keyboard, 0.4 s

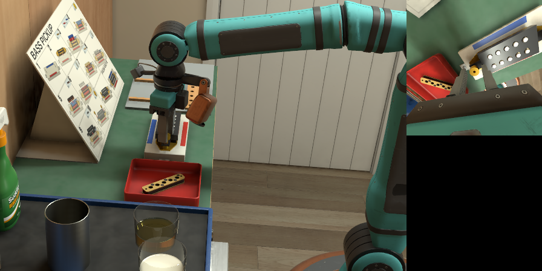R -35 794 1373, 0 100 -1, 30 1 96, 33. Camera 858, 3 50 86, 100 -7 0

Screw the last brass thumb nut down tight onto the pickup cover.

> e18 x21
